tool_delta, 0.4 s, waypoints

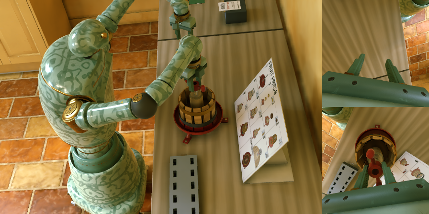R -32 1252 1225, 0 100 0, 69 0 73, 33. L -64 1287 1566, 0 100 0, -83 0 56, 56. Base. Camera 1489, -10 74 67, 99 13 0

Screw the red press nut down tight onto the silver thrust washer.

R502502507500500500490 L500500500 B500500500
